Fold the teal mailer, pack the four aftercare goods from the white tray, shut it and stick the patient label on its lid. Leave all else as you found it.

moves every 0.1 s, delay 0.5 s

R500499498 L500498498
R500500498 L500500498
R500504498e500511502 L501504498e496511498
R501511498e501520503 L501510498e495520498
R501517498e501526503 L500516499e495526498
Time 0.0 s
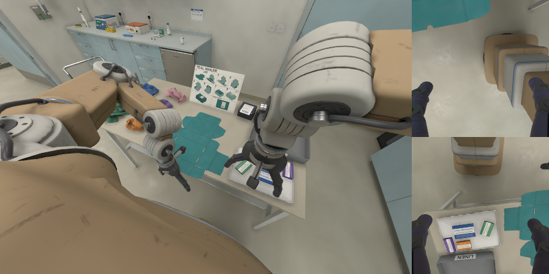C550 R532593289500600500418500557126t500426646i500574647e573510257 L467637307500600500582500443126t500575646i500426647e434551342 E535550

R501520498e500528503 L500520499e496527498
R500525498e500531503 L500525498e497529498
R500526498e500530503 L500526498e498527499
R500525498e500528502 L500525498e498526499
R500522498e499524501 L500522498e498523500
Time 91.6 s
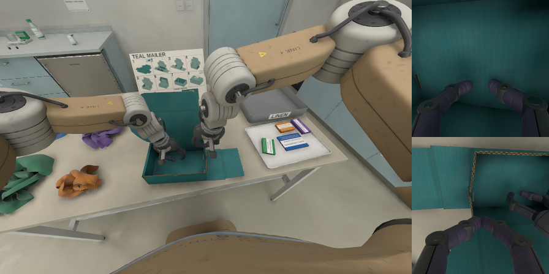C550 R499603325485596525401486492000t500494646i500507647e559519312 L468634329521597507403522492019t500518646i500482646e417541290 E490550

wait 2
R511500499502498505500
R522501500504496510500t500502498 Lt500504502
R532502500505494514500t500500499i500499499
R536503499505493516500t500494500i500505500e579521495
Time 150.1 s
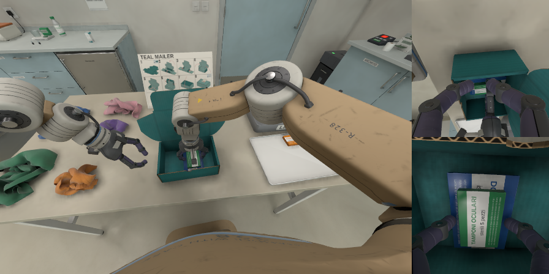C550 R487633330498599510401500485066t500458646i500541646e533538305 L445607314540590517483490598016t500517646i500484646e379523267 E490550

R546464494t500494500i500506500e546471513
R561479496t500488500i500513500e558480514
R567491497e561489511
R569497500i500507500e564496507
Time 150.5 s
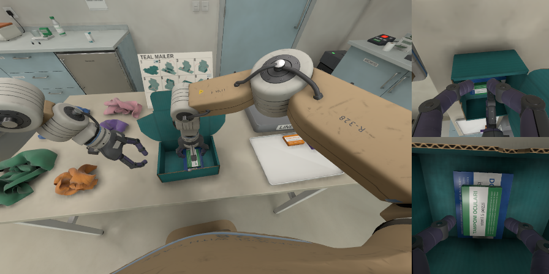C550 R487621329498599511401500485066t500458646i500541646e537528307 L445607314540590517483490598016t500517646i500484646e379523267 E490550

R569498504e562497501
R567499510
R566498516
R565499519
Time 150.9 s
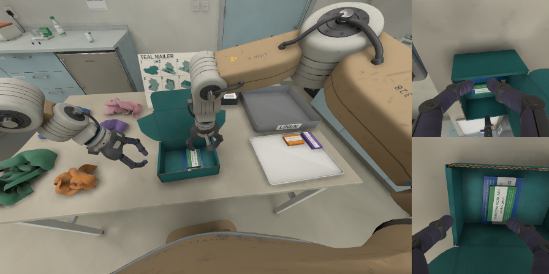C550 R506609327498599511401499485082t500450646i500549647e560519312 L445607314540590517483490598016t500517646i500484646e379523268 E490550

R565499521
R564501521e542503483
R564504521e536505483
R563507521e529507485
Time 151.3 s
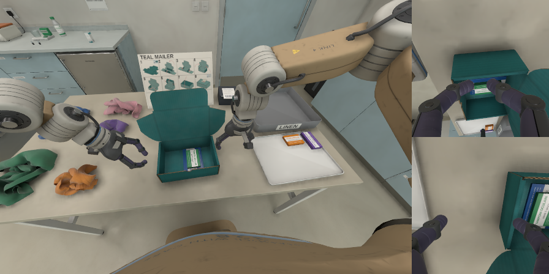C550 R533608330498599511401499484090t500447646i500553647e586518310 L445607314540590517483490598016t500517646i500484646e379523267 E490550

R562510521
R562513521
R561516520
R561517520
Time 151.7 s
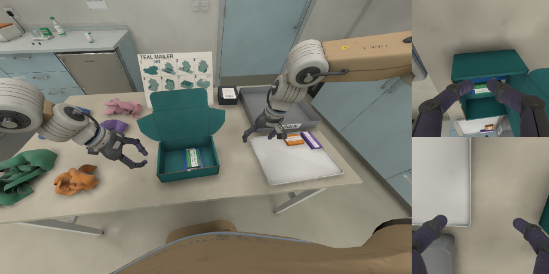C550 R561609339497599510401499485090t500446646i500553647e605520303 L444607314540590517483490598016t500517646i500484646e379523267 E490550

R558517520e504521501
R547514516e500521504
R535511512
R518505507
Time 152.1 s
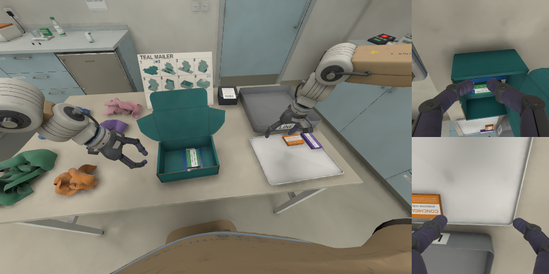C550 R586614348497600509401499485090t500446646i500553647e614525298 L444607314540590517483490598016t500517646i500484646e378523267 E490550

hold
R499498498501500499500
R499498498
hold
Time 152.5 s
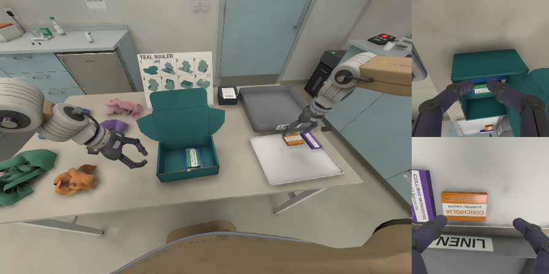C550 R609621355497600510401499485090t500446646i500553647e615532298 L444607314540590517483490598016t500517646i500484646e378523267 E490550

R499500499
R498508499
R498517499
R499521499
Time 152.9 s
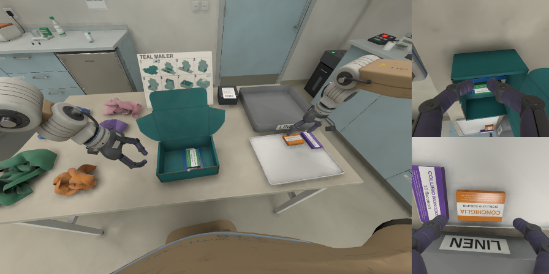C550 R612622357498599510401500484090t500446646i500553647e615532298 L444607314540590517483490598016t500517646i500484646e378523267 E490550

R499521498
R499518498
R499513499
R499506499
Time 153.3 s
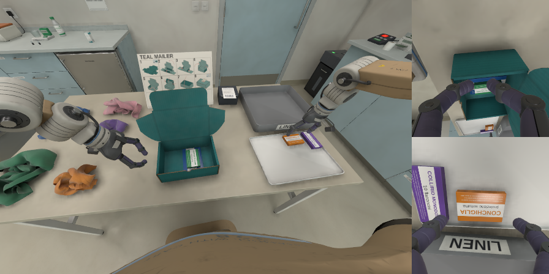C550 R612623357498599510401500484090t500446646i500553647e615533299 L444607314540590517483490598016t500517646i500484646e378523267 E490550

hold
hold
Rt500507500i500495500
hold
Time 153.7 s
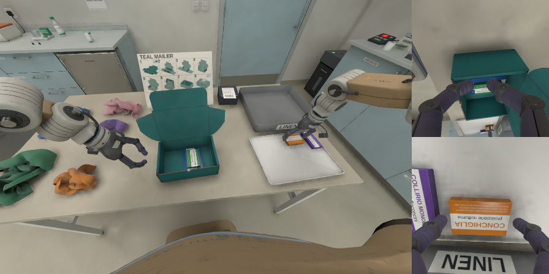C550 R612633357498599510401500484090t500446646i500553647e613539300 L444607314540590517483490598016t500517646i500484646e378523267 E490550

Rt500505500i500495500
Rt500498500i500498500
Rt500502500i500492500
Rt500505500i500489500
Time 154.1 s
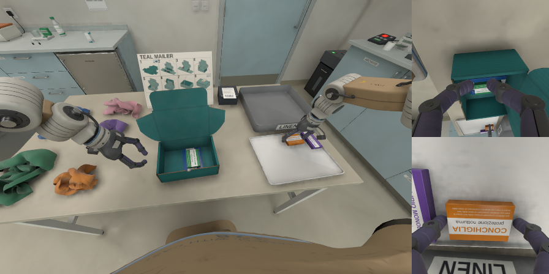C550 R612635357498599510401500484087t500448646i500552647e613539300 L444607314540590517483490598016t500517646i500484646e378523267 E490550

Rt500506500i500491500
Rt500509500i500490500
Ri500490500
hold
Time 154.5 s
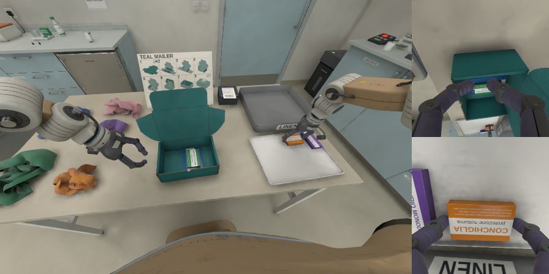C550 R612635357498599510401500484082t500450646i500549647e613539300 L444607314540590517483490598016t500517646i500484646e378523267 E490550

Ri500489500
R499497498
R498488498
R494479497
R480475492
R464474486
R452473482e499482499
R446473480e496484502
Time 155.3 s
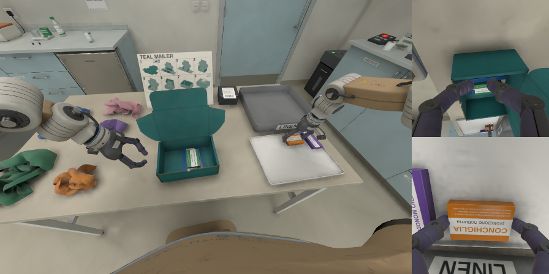C550 R612634357498599510401500484079t500452646i500548647e613538300 L444607314540590517483490598016t500517646i500484646e378523267 E490550

R443474479e489486507
R442476478
R442477479
R441481478e473482515
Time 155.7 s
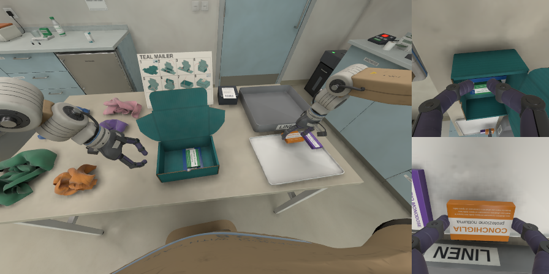C550 R602625354498599511401500484079t500452646i500548647e616532298 L444607314540590517483490598016t500517646i500484646e378522267 E490550

R440485478e467482517
R440487477e461486518
R439491477e456485517
R439494477e450488516
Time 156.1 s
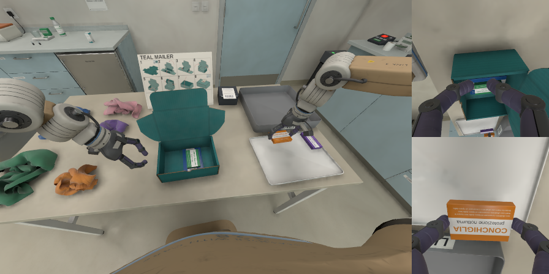C550 R578615346499599511401501484079t500452646i500548647e612527301 L444607314540590517483490598016t500517646i500484646e379523268 E490550

R440496478e450494514
R440497479e448498511
R438498483e444500508
R438498488e442503504
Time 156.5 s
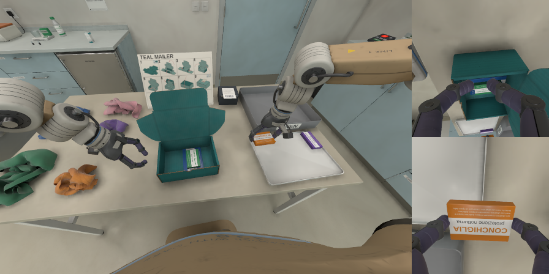C550 R557610338499599511401501485079t500452646i500548647e601522306 L444607314540590517483490598016t500517646i500484646e379523267 E490550

R437499493e439504499
R438500498e439507494
R437503501500500501500e437509488
R442509502
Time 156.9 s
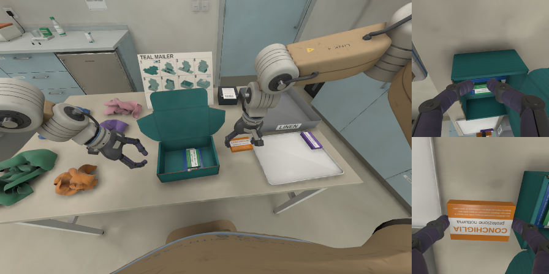C550 R529608329499599511401501484079t500452646i500548647e574517312 L445607314540590517483490598016t500517646i500484646e379523267 E490550

R458525504
R476539505
R491541505
R499534504
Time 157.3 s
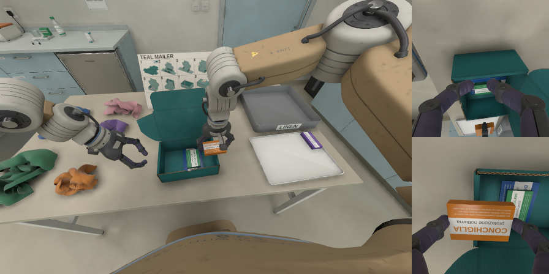C550 R506608327499599510401501485079t500452646i500548647e555519311 L445607314540590517483490598016t500517646i500484646e379523267 E490550

R502524502
R502516500t500506500i500492500
R502508500t500502500i500497500
Rt500499500i500501500
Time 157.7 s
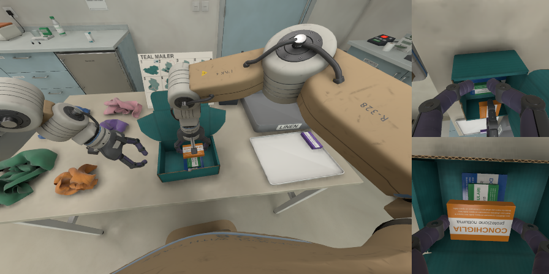C550 R486620328499600509401500485079t500452646i500548647e534531306 L445607314540590517483490598016t500517646i500484646e380523268 E490550

Rt500497500i500503500
Rt500495500i500505500
Rt500493500i500507500
Rt500495500i500505500
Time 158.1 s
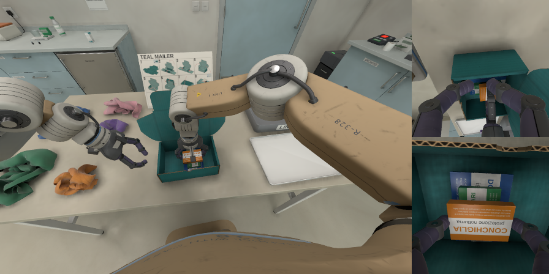C550 R486629329499599510401500485080t500452646i500548647e533536305 L445607314540590517483490598016t500517646i500484646e379523267 E490550

hold
hold
hold
R502497499
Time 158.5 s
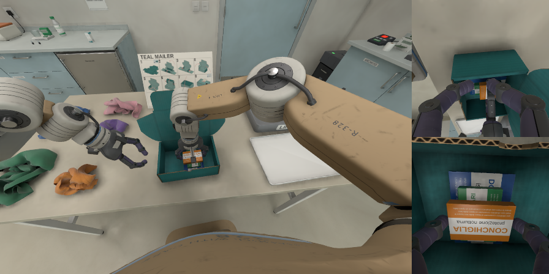C550 R486630330498599510401500485088t500447646i500552647e533536305 L445607314540590517483490598016t500517646i500484646e379523267 E490550

R502489498
R502478497
R504462496
R511451494
R531458494e534467510
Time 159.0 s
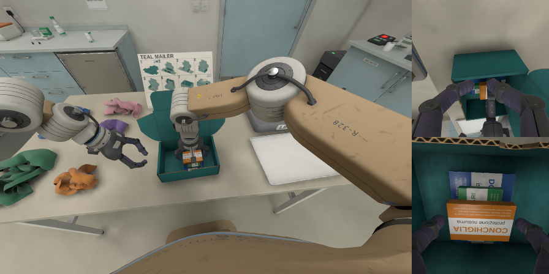C550 R486630330498599510401500485095t500444646i500556647e533536305 L445607314540590517483490598016t500517646i500484646e379523267 E490550

R552471494t500508500i500494500e550470513
R565486496t500514500i500488500e559480513
R569494497i500488500e562490510
R569498500i500490500e562494505
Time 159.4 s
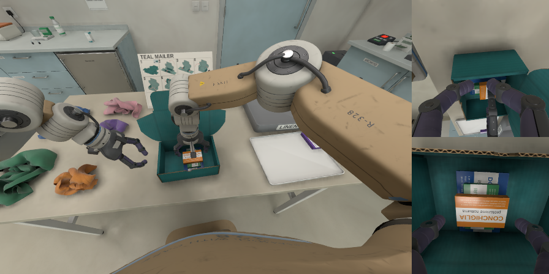C550 R487619329498599511401500485095t500443646i500556647e535530306 L445607314540590517483490598016t500517646i500484646e379523267 E490550

R568498504i500495500
R569499509t500502500i500497500
R566499513t500496500i500494500
R566499516t500502500i500499500
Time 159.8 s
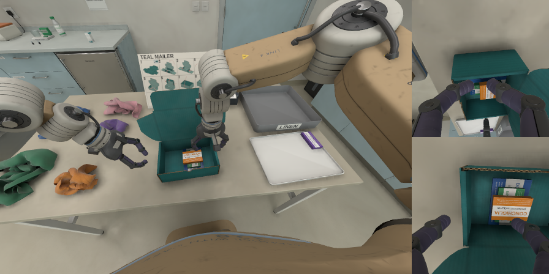C550 R511609327498599511401499485074t500455646i500546647e561518312 L445607314540590517483490598016t500517646i500484646e379523267 E490550

R567499517t500504500i500495500e549503483
R566500517500501499500t500503500i500501500e546502480
R565501517e539505480
R564503517e533507481
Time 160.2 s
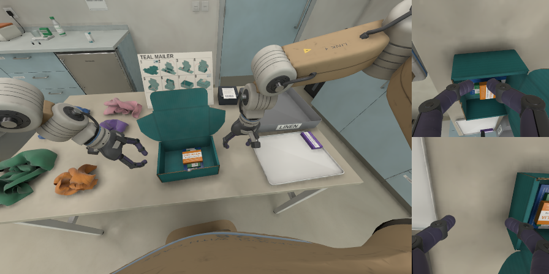C550 R535608330498599511401499484067t500458646i500541647e581517311 L445607314540590517483490598016t500517646i500484646e379523267 E490550

R565506517
R563508517i500501500
R562510518
R562513518e511516494
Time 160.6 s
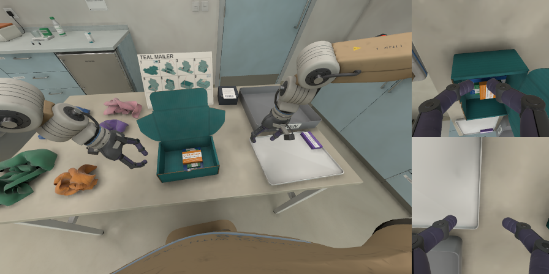C550 R562609337498599510401499485062t500460646i500538647e603518304 L444607314540590517483490598016t500517646i500484646e378523267 E490550

R561515518e507520498
R562516518e501523504
R559516517e494521510
R545517513
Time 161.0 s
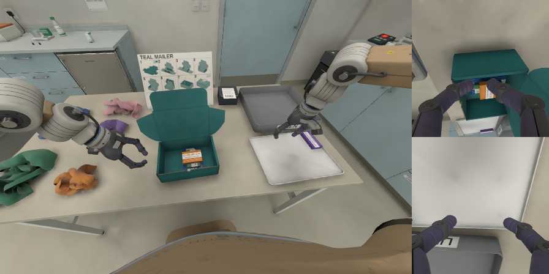C550 R589612344498599510401499485064t500459646i500540647e616522295 L444607314540590517483490598016t500517646i500484646e378523267 E490550

R529517509
R513517505
R503517501
R499510499
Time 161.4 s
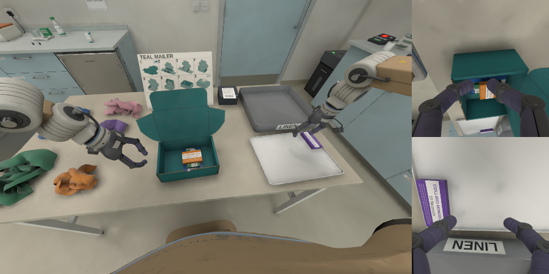C550 R618620353497600509401499485064t500459646i500540647e619531295 L444607314540590517483489598016t500517646i500484646e378523267 E490550

hold
hold
hold
hold
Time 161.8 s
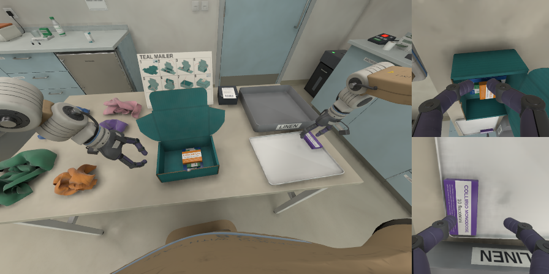C550 R627628355498600510401500485064t500459646i500540647e616537298 L444607314540590517483490598016t500517646i500484646e378523267 E490550

hold
R498498498
hold
hold
R499498498500501500500
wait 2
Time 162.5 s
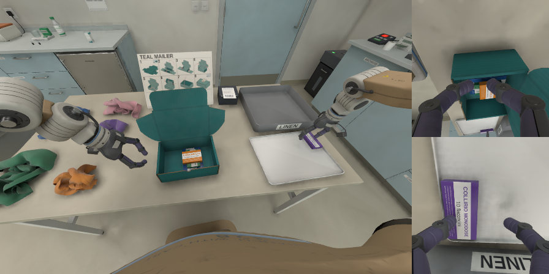C550 R627629355498599510401500485064t500459646i500540647e616538298 L444607314540590517483490598016t500517646i500484646e378523267 E490550

R499501499
R499503499
R498503498
hold
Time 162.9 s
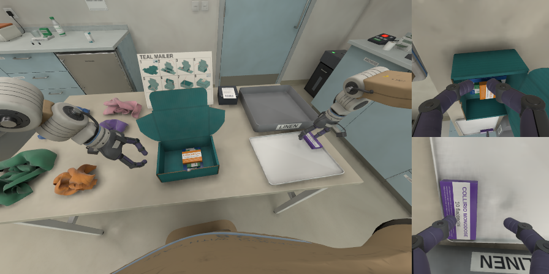C550 R626629355498599510401500486064t500459646i500540647e616538298 L444607314540590517483490598016t500517646i500484646e378523267 E490550

R499499498
R499499498
R495499498
R491499497
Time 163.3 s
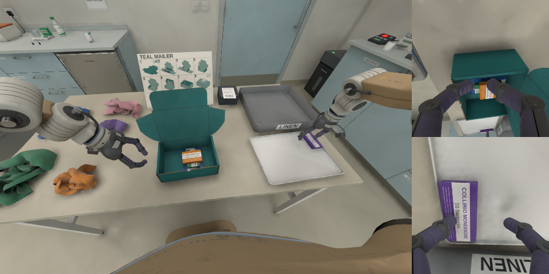C550 R626630355498599510401500486064t500459646i500540647e615538298 L444607314540590517483490598016t500517646i500484646e378523267 E490550

R488499497
R486499496
R486499496
R487499497t500501500
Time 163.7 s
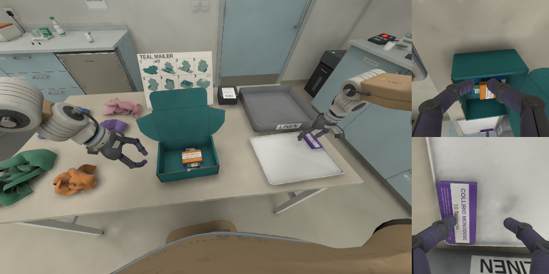C550 R626631355498599510401500486064t500459646i500540647e615539298 L444607314540590517483490598016t500517646i500484646e378523267 E490550

hold
R496499498t500502500
hold
hold
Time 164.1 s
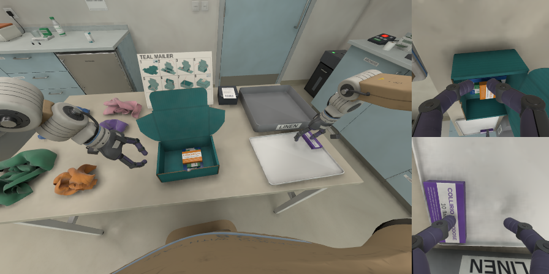C550 R621631355499599510401500486065t500458646i500540647e617538297 L444607314540590517483490598016t500517646i500484646e378523267 E490550

Rt500503500
hold
R497500498
R493500497
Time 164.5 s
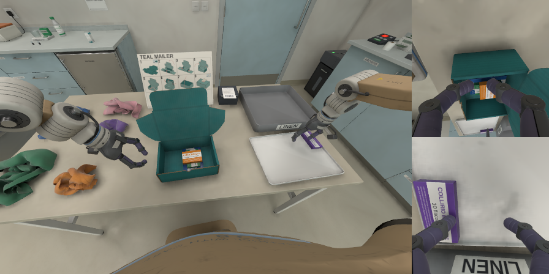C550 R619631355499599510401500486064t500459646i500540647e617538297 L444607314540590517483490598016t500517646i500484646e378523267 E490550

R489499497
R487499497
R487499497
R487499496
R491499497t500500499
Rt500499500
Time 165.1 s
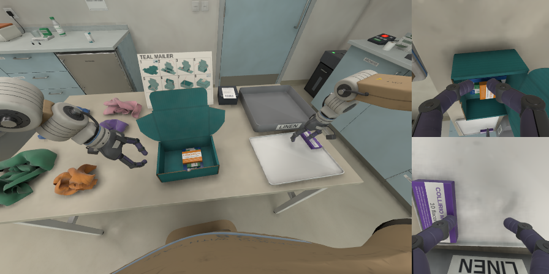C550 R617631354499599510401501486064t500460646i500540647e617538297 L444607314540590517483490598016t500517646i500484646e378523267 E490550

hold
Rt500499500
hold
hold
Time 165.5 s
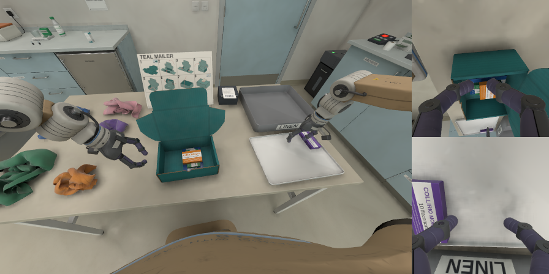C550 R612631353499599510401500486062t500461646i500540647e617538297 L444607314540590517483490598016t500517646i500484646e378523267 E490550

hold
R500499498
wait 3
R502492499500498500500
R507488499501497500500
R519490501
